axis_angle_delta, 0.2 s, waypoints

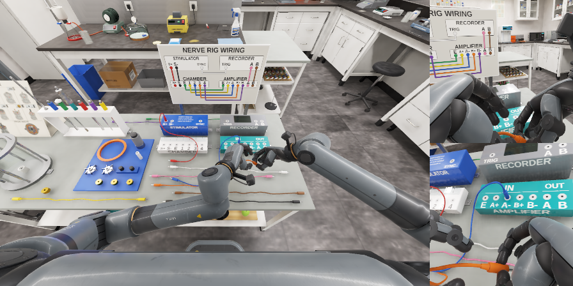R 425 -164 129, -38 70 -61, 84 -1 -54, 0, tips 16 35 107, 25 55 109, 6 45 63, -14 43 57. L 422 -128 185, 22 -63 -75, -96 -2 -27, 28, tips 17 -25 123, 26 -69 124, 6 -69 124, -13 -40 67. Base. Head 0 52. Camera 126 0 662, 62 0 -79, 0 -100 0

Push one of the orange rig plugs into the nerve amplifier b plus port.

right position: 0.0 0.0 0.0; rotation: -0.86 -0.40 -0.33 0.1; gripper: 0.0; thumb: 0.3 0.9 -0.4; index: -0.1 -0.9 -0.5; middle: 0.0 0.0 0.0; ring: 0.0 0.0 0.0
left position: -0.1 -0.7 -0.7; rotation: -0.91 -0.42 -0.06 0.1; gripper: 2.7; thumb: 0.0 0.0 0.0; index: 0.0 0.0 0.0; middle: 0.0 0.0 0.0; ring: 0.0 0.0 0.0
base: 0.0 0.0 0.0
